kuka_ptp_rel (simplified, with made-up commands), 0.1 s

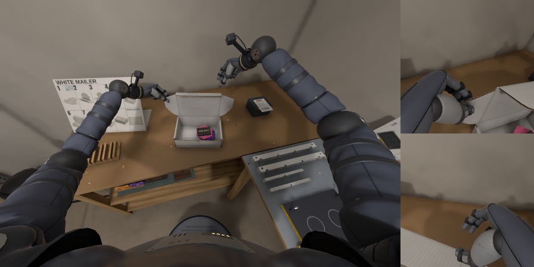R joints 75 29 -57 79 62 -67 52, 693 -89 298, 1 46 -89, 100 -1 0, 34, tips 15 24 124, 23 72 126, 6 72 125, -10 40 65, -21 39 59. L joints 49 34 -34 74 75 -55 28, 690 175 195, 0 -71 -71, -100 0 0, 0, tips 13 -42 124, 22 -54 125, 5 -53 125, -10 -43 56, -22 -42 51. Torso joints 746. Base. Head 1 52. Camera 125 0 631, 62 1 -79, 1 -100 0

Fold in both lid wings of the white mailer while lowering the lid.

R: PTP_REL {A1 -2.07, A2 3.79, A3 1.60, A4 0.90, A5 3.66, A6 2.01, A7 -2.72}
R: GRIP(27.0)
R: SET_thumb({thumb_x -1.0, thumb_y -19.8, thumb_z 5.3})
R: SET_index({index_x 0.2, index_y 9.9, index_z 2.2})
R: SET_middle({middle_x 0.0, middle_y 8.1, middle_z 3.3})
R: SET_ring({ring_x 0.0, ring_y -0.3, ring_z 3.4})
R: SET_little({little_x -0.3, little_y -0.5, little_z 3.5})
L: PTP_REL {A1 0.03, A2 -0.01, A3 -0.04, A4 0.07, A5 -0.08, A6 -0.02, A7 0.11}
